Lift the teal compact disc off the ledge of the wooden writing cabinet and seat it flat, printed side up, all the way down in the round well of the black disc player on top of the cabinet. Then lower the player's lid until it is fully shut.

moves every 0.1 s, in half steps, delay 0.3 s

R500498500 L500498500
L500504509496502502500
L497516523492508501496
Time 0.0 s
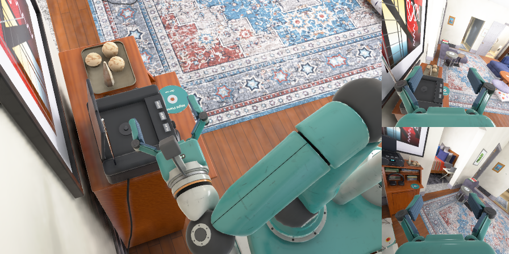C563 R679642421409514540530456585096e685615347 L494642331466507594591478535096e567611316

L496526539487514501500
L493536552482516504493
L495544562479518507500
L499548571476520509497
L502552576475520512500
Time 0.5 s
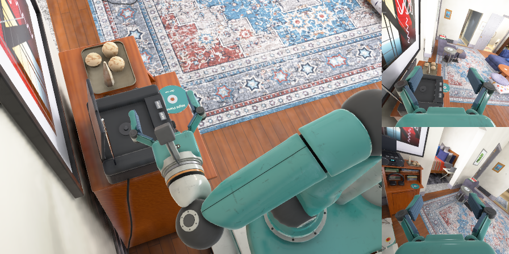C563 R679642421409514540530456585096e685615347 L493648339475515596594483528089e569611308

L505554579474518514496
L509556582474518516500
L511554583475516518496
L514556584474514521500
L516556583475512522496
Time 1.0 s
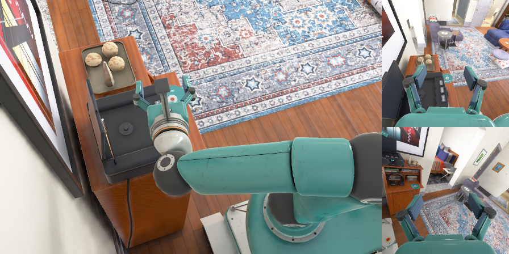C563 R679642421409514540530456585096e685615347 L494663361490535593599499512082e563612291

L518556582477510522500
L519556581479508521495
L520558579479506523500
L521560576479502523495
L520564572479498523500
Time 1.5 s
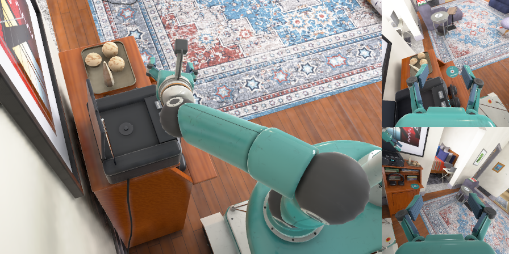C563 R679642421409514540530456585096e685615347 L498679384491554584598520498069e548614289

L518568569479496523495
L514572564478494523500
L510576561478490523494
L504580557479486523500
L498586549480484524494
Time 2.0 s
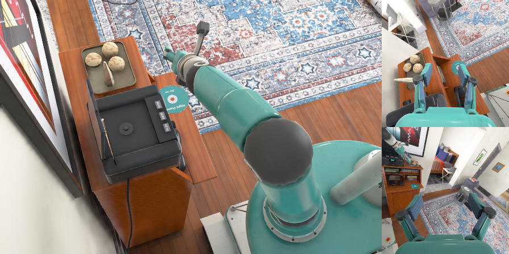C563 R679642421409514540531456585096e685615347 L503698404477566571592540493059e533617306

L493590543480484524500
L491592537479482523495
L488592532479480523500
L486594526479480523495
L483598521479482523500
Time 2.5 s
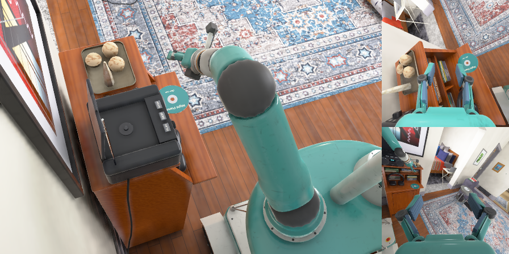C563 R679642421409514540531456585096e685615347 L502722418453571552582558496043e528627339

L484600518479482523496
L489598514481482522500
L493596510481482522500
L496588506483484521497
L499574503486488517496
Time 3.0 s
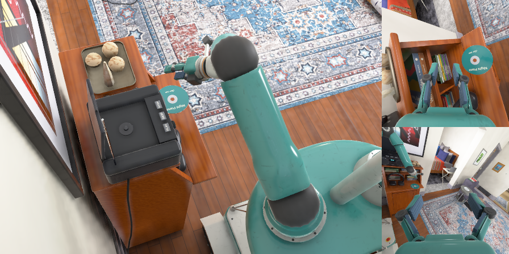C563 R679642421409514540531456585096e685615347 L498749424431566528568573496034e529651368

L502558499488490512500
L504542498491492509500
L504524498495496504500
L502508499
L499500498500500500500
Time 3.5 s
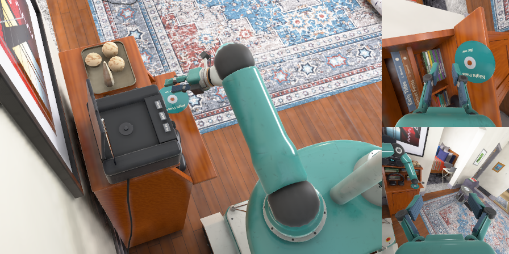C563 R679642421409514540530456585096e685615347 L498768425419558511557582493030e534674381

hold
hold
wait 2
L499494498
hold
hold
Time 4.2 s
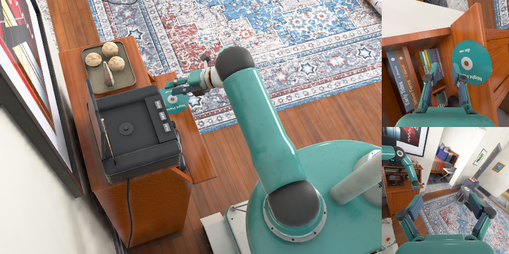C563 R679642421409514540530456585096e685615347 L498770425419558510557582493030e535676381

L502500499
L500508500
L498520501
L497530499
L498534501
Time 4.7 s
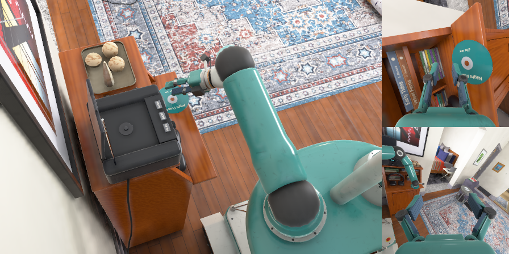C563 R679642421409514540530456585096e685615347 L498770425419558510557582493030e535676381

L498532501
L497526499
L499520498
L503514501
L510508502500500500500
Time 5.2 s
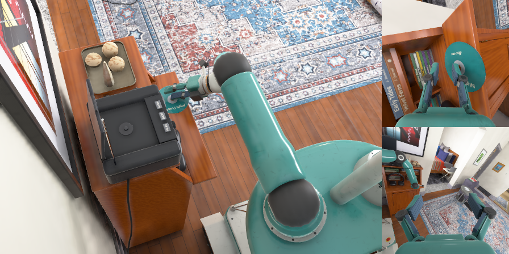C563 R679642421409514540530456585096e685615347 L498779425419558510557582493030e534684383

L515504504
L520500506
L523498507
L523498507
L520496506
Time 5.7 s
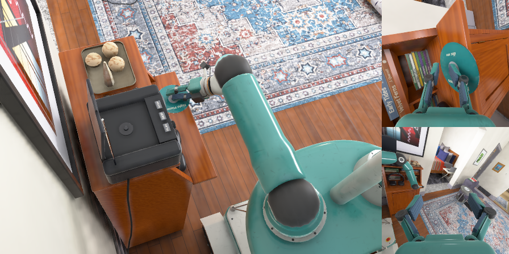C563 R679642421409514540530456585096e685615347 L500781426419557510557582493028e536687384

L512486503501500502500
L509472500500500504500
L516466497501500506500
L524470496501500508500
L516482497
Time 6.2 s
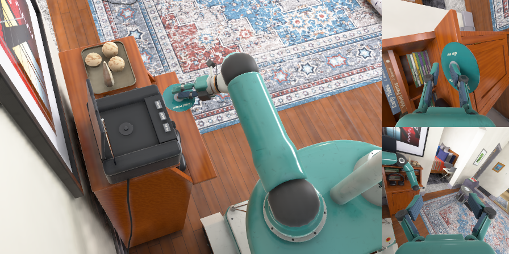C563 R679642421409514540530456585096e685615347 L505779428418556510555583493029e540685385

L504492500
hold
hold
L518496496501498506500
L535496495501498513500
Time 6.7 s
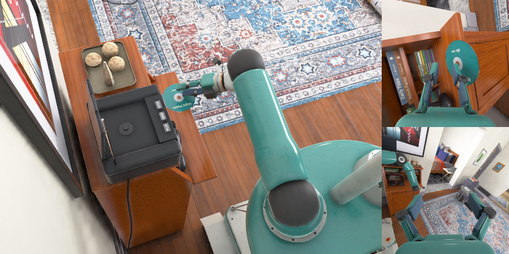C563 R679642421409514540530456585096e685615347 L508775427416553511553585493030e543683386

L548498494501500517500
L551500492503500521500
L551506492503500525500
L549512493504500529500
L540520495505500531500
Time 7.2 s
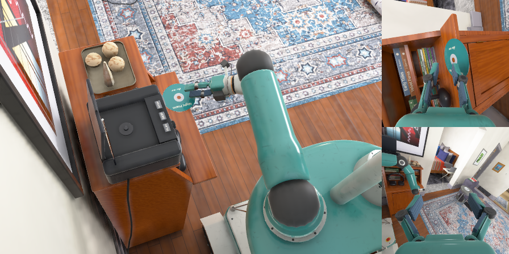C563 R679642421409514540530456585096e685615347 L518775426410542511542591495030e552688388

L526526495503500531500
L514530496503500531500
L502532499503500531500
L491528500503502525500
L482524499501502517500
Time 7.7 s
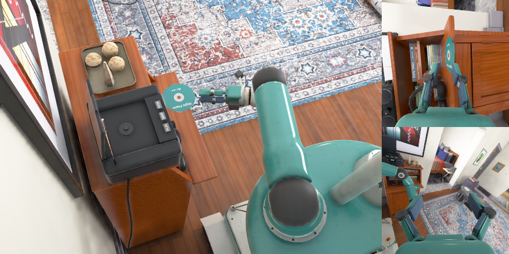C563 R679642421409514540530456585096e685615347 L527782425402514511514599498030e565710388

L474512501502500510500
L472502502
L477498504
L483498501
L491498500
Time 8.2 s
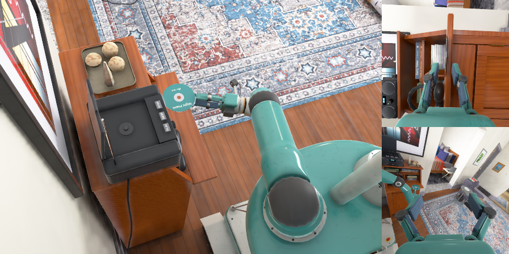C563 R679642421409514540530456585096e685615347 L522787425401499511499600500030e564726384

hold
hold
L500496500500500500470
hold
hold
hold
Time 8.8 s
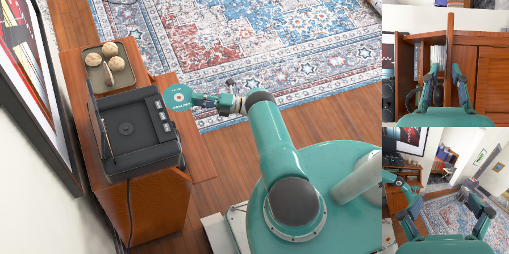C563 R679642421409514540530456585096e685615347 L520787425401500512500600500030e562726384

hold
hold
hold
hold
L499476507
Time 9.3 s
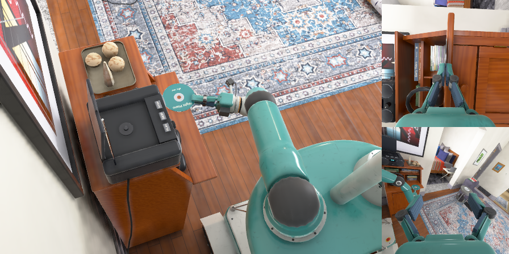C563 R679642421409514540530456585096e685615347 L519787425401500512500600500001e562726384

L496454515
L494432520
L494418520498500501500
L493404519
L494396516
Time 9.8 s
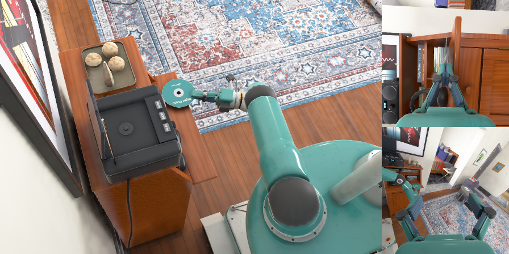C563 R679642421409514540530456585096e685615347 L519778428401500512500600500000e560717387

L496394511
L496394506497498499500
L498394501
L498394495
L497394488502498499500
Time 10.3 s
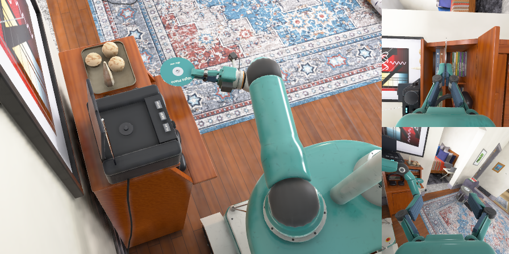C563 R679642421409513540530456585096e685615347 L517751432401500512500600498000e557690389

L497394484501498497500
L498396477
L497398473499498498500
L493400466500496496500
L493402459501496493500
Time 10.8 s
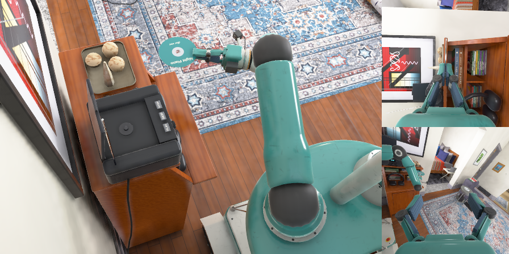C563 R679642421409514540530456585096e685615347 L517722429401502511502600498000e555663383

L491406451501494493500
L488410444501494493500
L481418438500494491500
L475426430499492487500
L470434424500488485500
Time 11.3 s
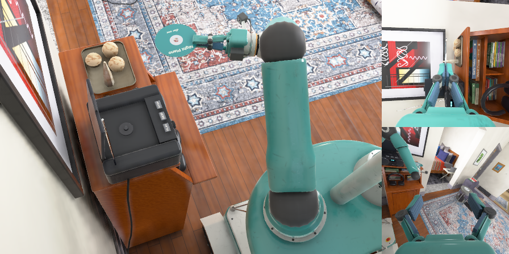C563 R679642421409514540530456585096e685615347 L514696416401509508509600499000e551638366

L465444419501486484500
L460458413502484481500
L457472410502482481500
L453484407502478479500
L453494407502476479500
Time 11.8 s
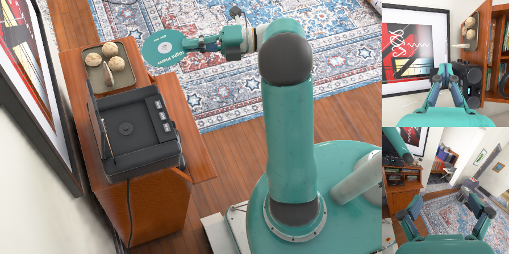C563 R679642421409514539530456585096e685615347 L505680395403524498524597501000e544622342

L457502414502476481500
L463506423501476484500
L472506434500478487500
L480506447502484490500
L487506462501488493500
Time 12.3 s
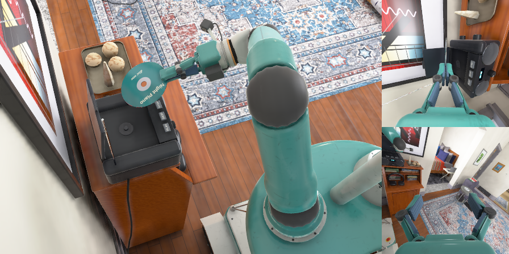C563 R679642421409514540530456585096e685615347 L493679370411541479540591510000e537617322

L491502476500492496500
L497500488501496497500
hold
hold
hold
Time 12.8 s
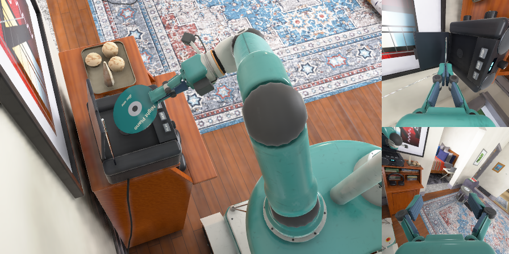C563 R679642421409514540530456585096e685615347 L490681361417547471545588516000e536617316

L492506497
L484518494499500503500
L479528492
L476532491499500503500
L478532490498500505500
L483530492
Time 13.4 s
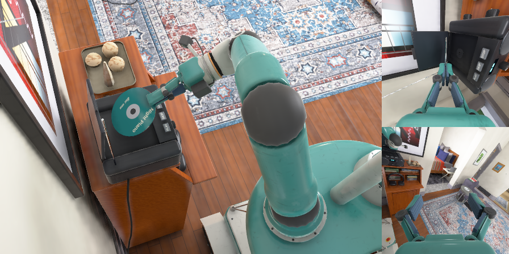C563 R679642421409514540530456585096e685615347 L487684360417546470544589515000e535618318

L489526494499500503500
L491520495499500503500
L495514498499500503500
L497508499
hold
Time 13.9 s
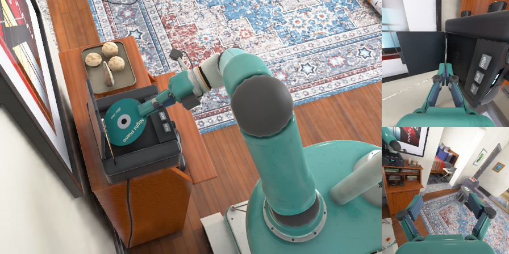C563 R679642421409514540530456585096e685615347 L482693358415543469541590514000e531620322

L500500500500500500510
hold
hold
hold
L502498499502500499500
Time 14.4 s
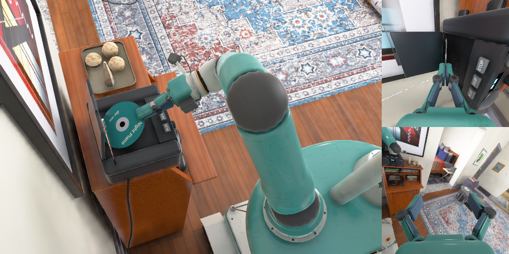C563 R679642421409514540530456585096e685615347 L482695358415542469540591514005e531620324

L502504499504500489500
L504510498507500477500
L504512500509500472500
L505510502510500474500
L511506504506500484500
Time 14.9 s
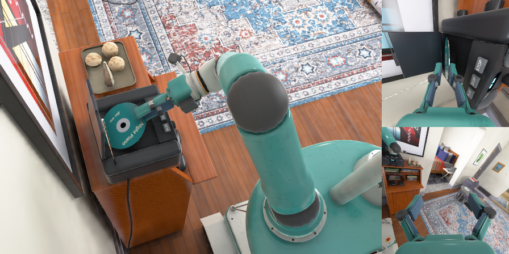C563 R679642421409514540530456585096e685615347 L482696358417548470545588516016e531620321

L516500506
L520498506
L518494505
L512476503
L503456501500500500497
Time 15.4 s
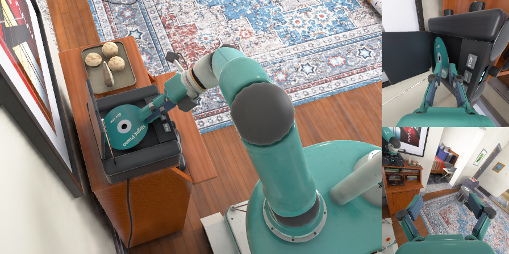C563 R679642421409514540530456585096e685615347 L485698359426561473558579520016e532619318

L492436497
L483424492500500500493
L471418489
L460418485
L451424483
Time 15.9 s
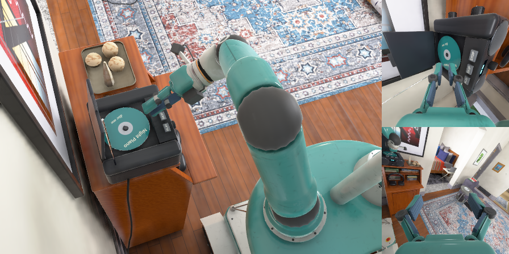C563 R679642421409514540530456585096e685615347 L486687360426561473558579520011e535617311

L443432480500500500492
L435442477
L428454473
L431474474
L437492478501500502500
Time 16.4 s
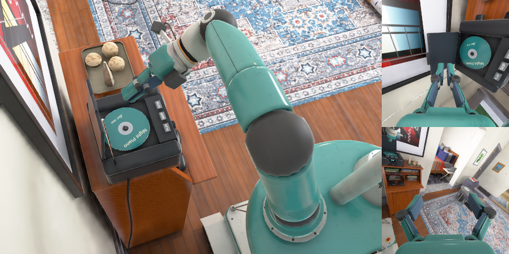C563 R679642421409514540530456585096e685615347 L473667355426562473558579520000e536616303

L449506484
L464512488
L481508493
hold
L500498500
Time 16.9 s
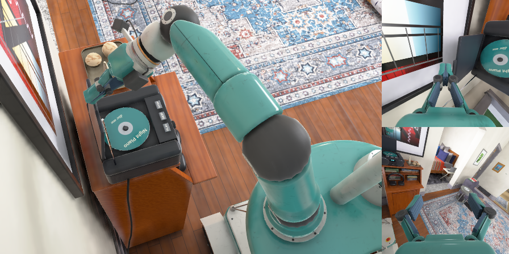C563 R679642421409514540530456585096e685615347 L456663349426562473558579521000e534617303

L500498500
L500500500
L506510499
L514520502
L528518509
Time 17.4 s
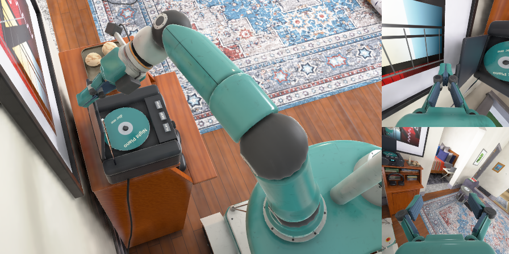C563 R679642421409514540530456585096e685615347 L454664348426561473558579521000e534617303

L545514517
L555522519
L556530521
L555538519
L549544517
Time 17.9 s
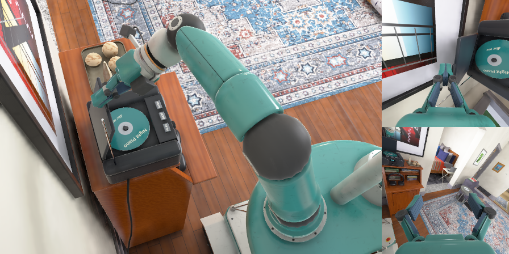C563 R679642421409513540530456585096e685615347 L464669352425561473557579521000e535616303

L544550515
L540556515
L534560511
L531558510
L526552510
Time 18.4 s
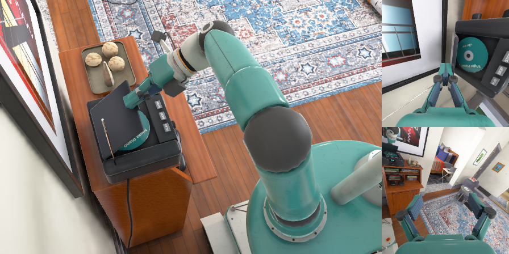C563 R679642421409514540530456585096e685615347 L478680357425561473558579521000e535616308

L519546507
L510538502
L504532500
L504522500
L503514501
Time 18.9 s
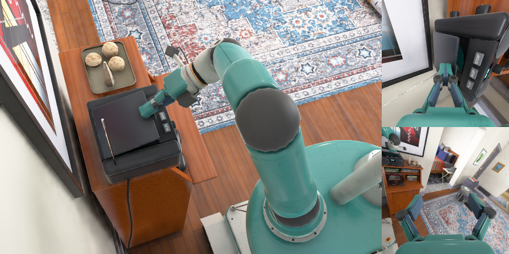C563 R679642421409514540530456585096e685615347 L484695359426561473558579520000e533618315

L502512499
L502516499
L502518499
L500516500
hold
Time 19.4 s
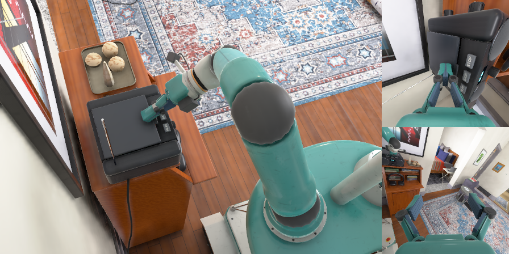C563 R679642421409513540530456585096e685615347 L484699359425561473557580521000e532619318

L500514500
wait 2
L503496501
L505476502500500496516
L513452505
L522434505500500500540
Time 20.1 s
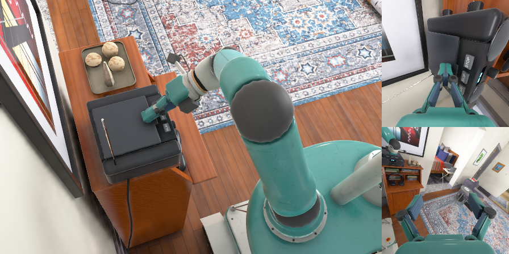C563 R679642421409513540530456585096e685615347 L484699359425560473556580521000e532619318

L533428509500498500540
L540432515500498500540
L543442518500500500540
L544450515500500500540
L539460513500500500539
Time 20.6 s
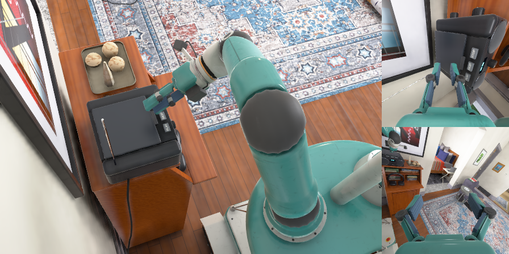C563 R679642421409514540530456585096e685615347 L490684361426561473558579521036e536616312

L531472510
L516484506
L505494502
hold
hold
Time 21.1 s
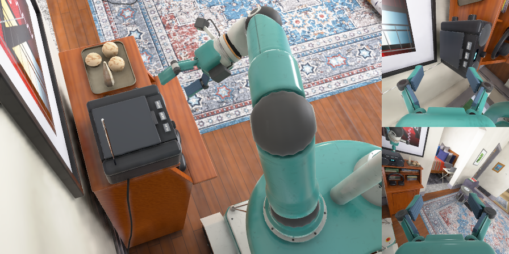C563 R679642421409514540530456585096e685615347 L501674365426561474558579521096e538615312

hold
hold
hold
hold
hold
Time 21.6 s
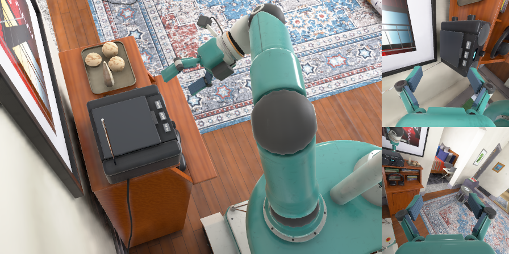C563 R679642421409514540530456585096e685615347 L501674365426561473558579521096e538615312

hold
hold
hold
hold
hold
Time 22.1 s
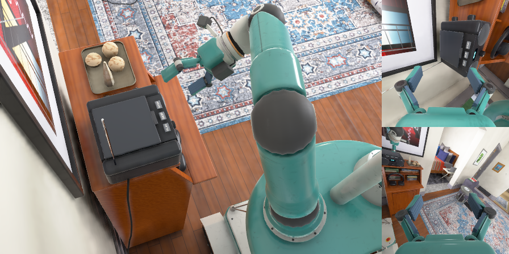C563 R679642421409514540530456585096e685615347 L501674365426561473558579521096e538615312

done
